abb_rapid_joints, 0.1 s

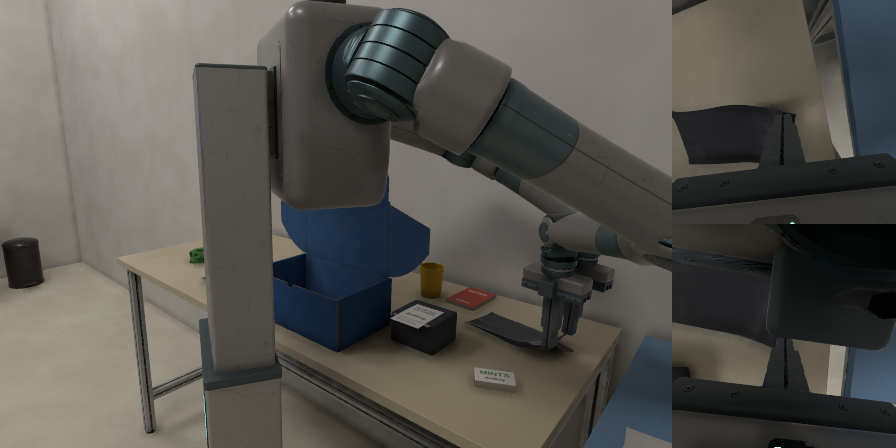R joints 61 22 -93 94 58 -74 56, 563 -50 49, 7 6 -100, 34 -94 -3, 2. L joints 76 1 -115 59 91 -63 -99, 651 -18 49, -3 3 -100, 34 -94 -4, 2. Torso joints 877. Base. Camera -181 -764 528, 31 92 -23, 95 -32 0
T_ROB_R: MoveAbsJ [60.7,22.5,-92.6,93.6,58.2,-74.1,55.5], vmax, fine, tool0;
T_ROB_R: g_MoveTo 1.7;
T_ROB_L: MoveAbsJ [75.8,0.9,-115.4,58.7,91.1,-63.1,-99.4], vmax, fine, tool0;
T_ROB_L: g_MoveTo 1.7;
Set_torso [877.2];
Set_base [0.0,0.0,0.0];

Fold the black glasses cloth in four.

T_ROB_R: MoveAbsJ [61.2,22.0,-92.5,94.2,58.6,-75.1,56.1], vmax, fine, tool0;
T_ROB_R: g_MoveTo 2.2;
T_ROB_L: MoveAbsJ [76.8,2.1,-115.3,61.2,90.7,-63.0,-98.3], vmax, fine, tool0;
T_ROB_L: g_MoveTo 1.6;
Set_base [0.0,-0.1,0.0];
